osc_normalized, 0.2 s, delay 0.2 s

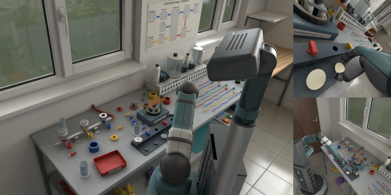R 22 -658 23, 0 0 -100, -8 -100 0, 36, tips 15 20 125, 21 71 126, 4 71 126. Base. Camera 115 641 1025, 9 -85 -53, -99 -14 5

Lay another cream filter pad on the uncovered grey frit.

[0.005, 0.006, 0.127, 0.000, 0.000, 0.000, 0.58, 0.000, 0.008, -0.002, 0.000, 0.000, 0.000, 0.000, 0.000, 0.000, 0.000, 0.000, 0.000]
